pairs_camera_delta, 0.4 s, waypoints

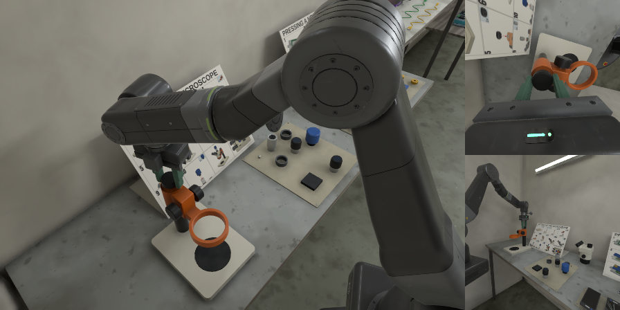R -146 56 721, 3 70 72, 92 26 -29, 41. Base. Camera 1564, -3 -70 -72

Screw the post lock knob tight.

position x=+0 y=+0 z=+1 rotation rx=+1.7 ry=+37.0 rz=+37.9 grip=-10 | base forward=+0 left=+0 turn_left=+0.0
